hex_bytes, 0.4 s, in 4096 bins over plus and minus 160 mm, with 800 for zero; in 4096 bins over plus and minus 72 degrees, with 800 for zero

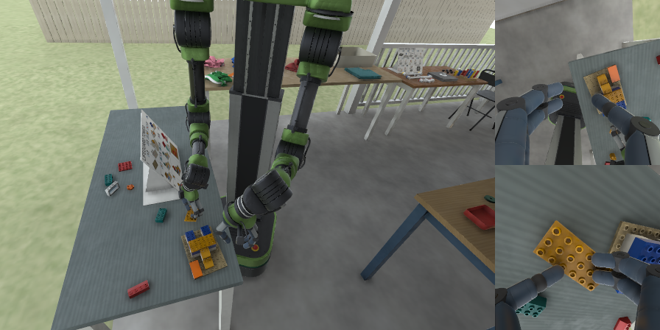R -174 834 642, 4 98 -20, 69 -18 -71, 32, tips 0 -24 129, 12 24 131, -12 24 131. L 19 627 391, 0 100 -1, -100 0 4, 37, tips 0 27 145, 12 -27 147, -12 -27 146. Base. Camera 879, 5 65 76, 100 -8 0

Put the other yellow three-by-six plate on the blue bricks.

6EB81577A85F8BB3CEDD680080E7F38007F47F48007F37FB800800800800800800B42800800800800800800800800800800800800
